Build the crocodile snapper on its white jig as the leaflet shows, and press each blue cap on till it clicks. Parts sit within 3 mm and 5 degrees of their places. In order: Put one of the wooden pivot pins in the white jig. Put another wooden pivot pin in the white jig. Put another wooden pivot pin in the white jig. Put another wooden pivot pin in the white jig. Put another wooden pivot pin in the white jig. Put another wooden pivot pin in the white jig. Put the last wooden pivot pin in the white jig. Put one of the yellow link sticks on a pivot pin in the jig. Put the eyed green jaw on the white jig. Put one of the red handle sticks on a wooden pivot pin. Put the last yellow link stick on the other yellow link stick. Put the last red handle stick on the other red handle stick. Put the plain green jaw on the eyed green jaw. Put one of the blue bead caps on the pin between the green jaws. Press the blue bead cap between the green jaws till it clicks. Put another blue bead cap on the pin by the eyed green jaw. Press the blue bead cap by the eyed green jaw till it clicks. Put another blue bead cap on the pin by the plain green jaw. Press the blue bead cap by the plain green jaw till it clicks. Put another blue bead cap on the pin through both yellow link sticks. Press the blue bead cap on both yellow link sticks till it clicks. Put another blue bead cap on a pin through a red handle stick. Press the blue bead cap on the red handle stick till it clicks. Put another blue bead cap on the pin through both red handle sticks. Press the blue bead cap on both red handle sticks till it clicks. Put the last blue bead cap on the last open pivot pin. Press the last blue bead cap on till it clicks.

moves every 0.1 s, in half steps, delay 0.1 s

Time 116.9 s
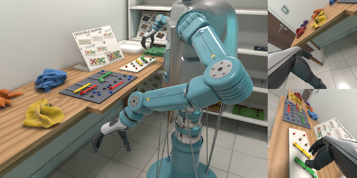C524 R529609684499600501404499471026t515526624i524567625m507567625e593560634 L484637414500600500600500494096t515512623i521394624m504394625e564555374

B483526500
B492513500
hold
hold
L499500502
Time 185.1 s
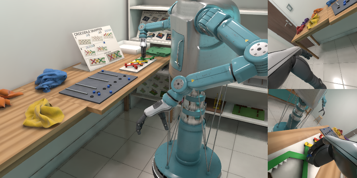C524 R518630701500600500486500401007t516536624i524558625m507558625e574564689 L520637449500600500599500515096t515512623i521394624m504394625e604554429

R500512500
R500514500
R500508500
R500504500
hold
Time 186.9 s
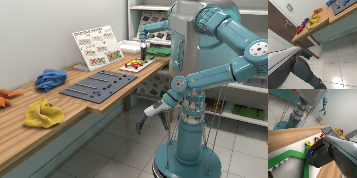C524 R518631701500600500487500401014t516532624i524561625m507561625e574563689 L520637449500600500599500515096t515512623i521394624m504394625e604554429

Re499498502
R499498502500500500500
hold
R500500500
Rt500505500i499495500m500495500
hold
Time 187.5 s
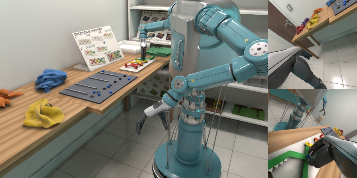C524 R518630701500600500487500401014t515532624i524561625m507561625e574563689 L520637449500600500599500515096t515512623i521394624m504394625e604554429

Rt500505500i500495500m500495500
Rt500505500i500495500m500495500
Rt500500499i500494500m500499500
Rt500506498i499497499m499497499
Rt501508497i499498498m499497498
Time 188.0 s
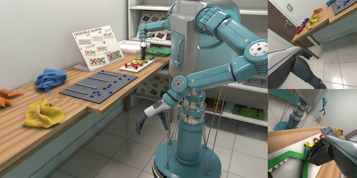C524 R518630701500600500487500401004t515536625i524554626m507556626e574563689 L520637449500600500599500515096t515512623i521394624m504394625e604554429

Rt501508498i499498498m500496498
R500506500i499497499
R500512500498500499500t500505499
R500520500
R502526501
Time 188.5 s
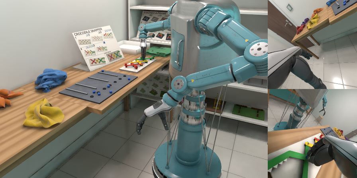C524 R518631701500600500487500401001t515539624i523553625m507555625e573563689 L520637449500600500599500515096t515512623i521394624m504394625e604554429

R503528503t500506498
R503528503
hold
R503528503
hold
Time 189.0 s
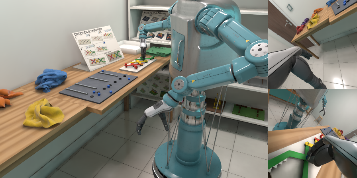C524 R518631700500600500487500401001t515538624i523553625m507555625e572563689 L521637449500600500599500515096t515512623i521394624m504394625e604554429

hold
R503514503t500505499i500498499m500498499
R503502503t500502500i500499500m500499500
R502500501t500499500i500501500m500501500
Rt500498500i500501500
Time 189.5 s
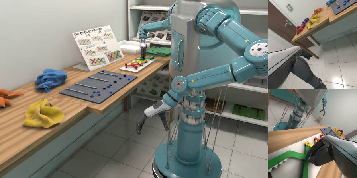C524 R518631701501600500487500401001t515538624i524554625m507556625e573563689 L520637449500600500599500515096t515512623i521394624m504394625e604554429

R500508500t500497500i500502500m500502500
R500512500t500497500i500503500m500503500
R500512500t500496500i500505500m500504500
Rt500496500i500505500m500504499
Rt501497500
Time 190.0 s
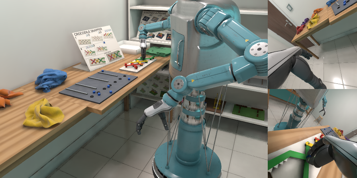C524 R518632701501600500487500401010t515533624i524558625m507560625e573564689 L520637449500600500599500515096t515512623i521394624m504394625e604554429

Rt501499500m500501500
Rt500502500i500499500
Rt500501500i500501500
Rt500504501i500497501m500497501
Rm500496501
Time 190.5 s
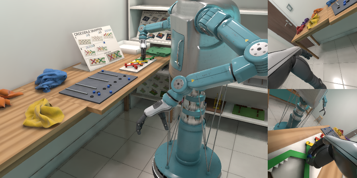C524 R518632701501600500487500401012t515533624i524560625m507561625e573564689 L520637449500600500599500515096t515512623i521394624m504394625e604554429

Rt500504500i500495500m500495500
Rt500500499i500499499m500494499
Rt500505499i499497499m500498499
Rt501510498i499496499m499498499
Rt501512497
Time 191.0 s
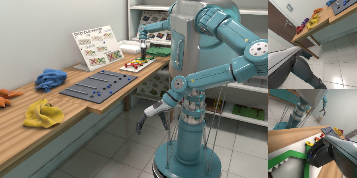C524 R518632701501600500487500401009t515533625i524557625m507557626e573564689 L520637449500600500599500515096t515512623i521394624m504394625e604554429

Rt501510497i499495498m499497498
R500498500m500496498
R500496500i499494498
R500494500
hold
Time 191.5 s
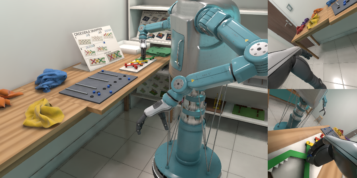C524 R518632701501600500487500401006t515536625i524557626m506558625e573564689 L520637449500600500599500515096t515512623i521394624m504394625e604554429

hold
hold
R500504500t500505499i499497499m500498499
R500508500t500501500i500499500m500499500
Rt500499500i500501500m500501500
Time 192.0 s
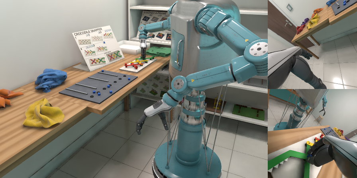C524 R518632701501600500487500401007t515535625i524557626m506558625e573564689 L520637449500600500599500515096t515512623i521394624m504394625e604554429

Rt500499500i500502500m500502500
Rt500498500i500503500m500503500
Rt500498500i500503500m500503500
Rt500494500i500507500m500506500
R500498500i500505500
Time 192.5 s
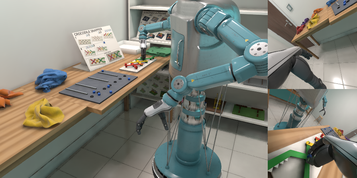C524 R518632701501600500487500401014t515532625i524561626m506561626e573564689 L520637449500600500599500515096t515512623i521394624m504394625e604554429

R500486500t500497500i499503500
R497472497
R481462485500502500500
R461460469500506500500e498484506
R439468448500510500500
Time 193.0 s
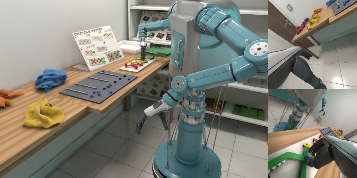C524 R516626699501600500486500401022t515528625i524565626m506566626e573562690 L520637449500600500599500515096t515512623i521394624m504394625e604554429

R425478434500514500500
R416486429500516500500
R413492427499518502500
R412496424499520502500e452486505
R411498423499520502500e445478504
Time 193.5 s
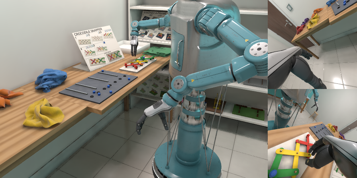C524 R498622683501600500474501403022t515528625i524565626m506566626e567561690 L520637449500600500599500515096t515512623i521394624m504394625e604554429

R413500427499518502500e439476502
R417500431500518503500
R421500436500520503500e446514487
R424500438499518502500e455550474
R422502434499518502500e449564464
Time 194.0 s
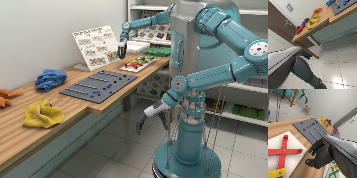C524 R476622665501600501458501409022t515528625i524565626m506566626e551557690 L520637449500600500599500515096t515512623i521394624m504394625e604554429

R416502429499518502500
R413504427500518503500
R414508428500516503500
R425514434500514503500
R437520444500512503500
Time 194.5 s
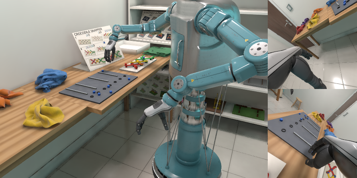C524 R455623646501600500445500417022t515528625i524565626m506566626e535572678 L520637449500600500599500515096t515512623i521394624m504394625e604554429

R453524459502508501500
R469526475
R483522486499502502500
R492512494499502502500
hold
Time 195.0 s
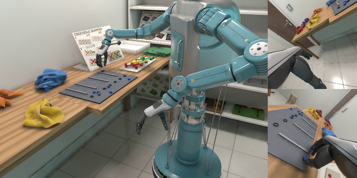C524 R444629637500600500439500420022t515528625i524565626m506566626e526577668 L520637449500600500599500515096t515512623i521394624m504394625e604554429

hold
R500514500
R500526500
R500532500
R500530500
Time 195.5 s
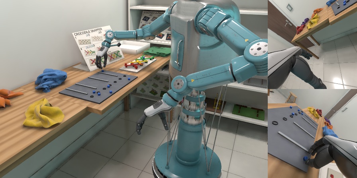C524 R443632636500600500439500421022t515528625i524565626m506566626e526579667 L520637449500600500599500515096t515512623i521394624m504394625e604554429

R502526501
R500518500
R500510500
hold
R500500500
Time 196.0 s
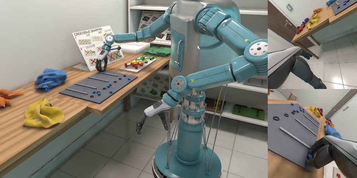C524 R443637636500600500439500421022t515528625i524565626m506566626e526580665 L520637449500600500599500515096t515512623i521394624m504394625e604554429

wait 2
Rt500508500i500493500m500494500
hold
Rt500508499i500493499m500494499
Rt500507499i500493499m500494499
Rt500502500i500498500m500495500
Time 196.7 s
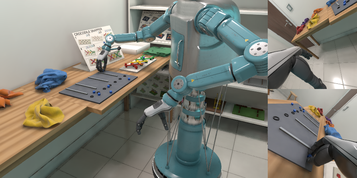C524 R443637636500600500439500421009t515535625i524559626m506560625e526580665 L520637449500600500599500515096t515512623i521394624m504394625e604554429

Rt501504498i500498499m500499499
Rt501509496i499497498m500498498
Rt501511496
R500492500t501509498i499496499
R500480500m499496498
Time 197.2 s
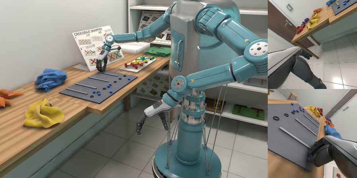C524 R443637636500600500439500421007t515537624i524558625m507559625e526580666 L520637449500600500599500515096t515512623i521394624m504394625e604554429

R504464508t501507498
R510454523i499495498
R518454548
R528460574
R539470591
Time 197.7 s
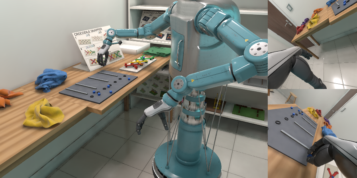C524 R447626646500600500439500421006t515536624i524558625m506559625e530575673 L520637449500600500599500515096t515512623i521394624m504394625e604554429

R546478599
R553488600
R559496599
R567500593
R577500586e564450542
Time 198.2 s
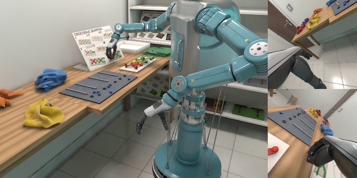C524 R460623669500600500439499421006t515536624i524558625m506559625e540568682 L520637449500600500599500515096t515512623i521394624m504394625e604554429

R581500571e566454536
R579500551e568482521
R579502539e573516505
R592502533e585528497
R605502529 Le503506503
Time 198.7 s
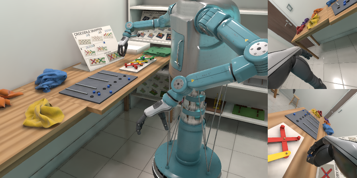C524 R483623685499600499439499421006t515536624i524558625m506559625e563564689 L520637449500600500599500515096t515512623i521394624m504394625e604554429

R616504519
R616504509
R611506503
R605512497t500508498e592508469
R590516493m501497500
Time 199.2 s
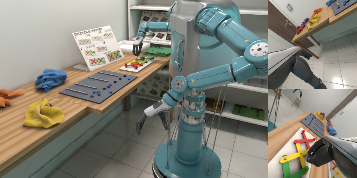C524 R512624687499600500439500421006t515536624i524558625m506559625e589569683 L520637449500600500599500515096t515512623i521394624m504394625e605555429

R573516492
R548520495
R528524497
R511518499
hold
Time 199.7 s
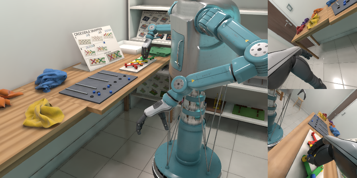C524 R523629686500600500439500421007t514536625i524558625m507559626e598571678 L520637449500600500599500515096t515512623i521394624m504394625e604555429

hold
hold
R500502500
R502506501501502498500t502508498m499496498
hold
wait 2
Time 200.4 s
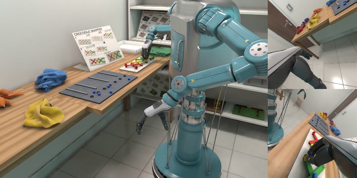C524 R524630686501600500438501421007t515536625i524558625m506559625e598571678 L520637449500600500599500515096t515512623i521394624m504394625e604555429

R500502500502500501500
R500502500503498503500
R500506500
R500510500
R500512500
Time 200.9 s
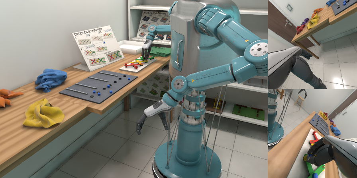C524 R524631687500600502439501421006t515536625i524558625m506559625e598571678 L520637449500600500599500515096t515512623i521394624m504394625e604555429

R500508500
R500504500
hold
hold
Rt501506498i499497499m500497498
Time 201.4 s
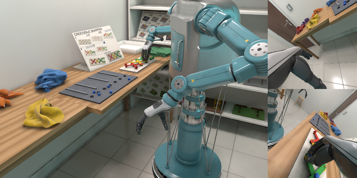C524 R523632686500600502439501421006t515536625i524558625m506559625e598572677 L520637449500600500599500515096t515512623i521394624m504394625e604555429

Rt500502500i500499500m500499500
Rt500499500i500501500m500501500
Rt500499500i500501500m500502500
Rt500498500i500502500m500502500
Rt500498500i500503500m500503500
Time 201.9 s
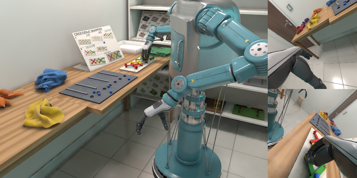C524 R523632687500600502439501421010t515534625i524559625m506560625e598572677 L520637449500600500599500515096t515512623i521394624m504394625e604555429

Rt500498500
Rt500498500i500501500m500501500
hold
Rm500499500
Rt501500499
R497494500497500500500
R497488500496500499500
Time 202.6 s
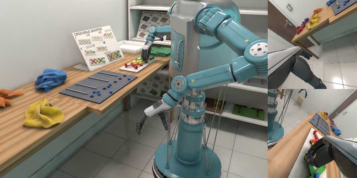C524 R523632687500600502439501421014t515532625i524561625m506562625e598572677 L520637449500600500599500515096t515512623i521394624m504394625e604555429

R499488502
R500496500
hold
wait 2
Rt500504500i500495500m500495500
hold
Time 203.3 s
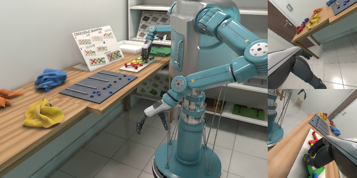C524 R523630686500600500439500421014t515532624i524561625m506561625e598571678 L520637449500600500599500515096t515512623i521394624m504394625e604555429

Ri499494500m500495500
Rt500504500i499494500m500495500
Ri500494500m500495500
Rt500499500i500500499m500495500
Rt500506498i499496498m500498498
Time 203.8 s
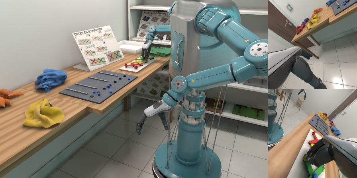C524 R523630686500600500439500421003t515536625i524554626m506554626e598571678 L520637449500600500599500515096t515512623i521394624m504394625e604555429

hold
R502506501t500508498i499495499m500497498
R502512501
R500520500
R502528501t501507498
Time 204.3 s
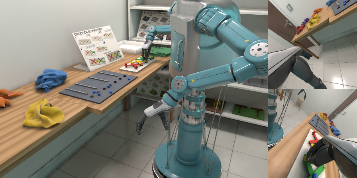C524 R523630686500600500439500421001t515537624i524552625m506554625e597572678 L520637449500600500599500515096t515512623i521394624m504394625e604555429

R503528503500500497500
R503528503
hold
hold
hold
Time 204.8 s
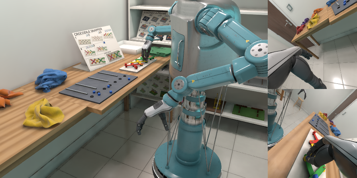C524 R523631686500600500439500421002t515535624i524552625m506553625e597572678 L520637449500600500599500515096t515512623i521394624m504394625e604555429

hold
R505512504t501507498i499497499
R505500504t500503500i499498500m500499500
R503498503t500499500i500500499m500500499
R502502501t500498500i500501499m500501499
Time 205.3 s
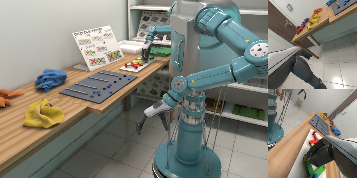C524 R523630686501600500439500421002t515536624i524553626m506554626e597571678 L520637449500600500599500515096t515512623i521394624m504394625e604555429

R502508501t500497500m500502500
R500512500t500497500i500502500m500502500
R502512501t500495500i500505500m500505500
R502508501t501495500i500509500m500507500
Ri500508500m500507500
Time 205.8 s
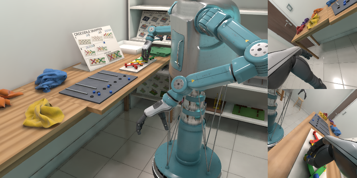C524 R523632686501600500439500421010t514532624i525556625m506557625e597572678 L520637449500600500599500515096t515512623i521394624m504394625e605555429

Rt500501500i499505500
Rt500503500i499500500m500500501
Rt500506500i500496500m500496500
Rt500505500
Rt500505500i500496500m500495500
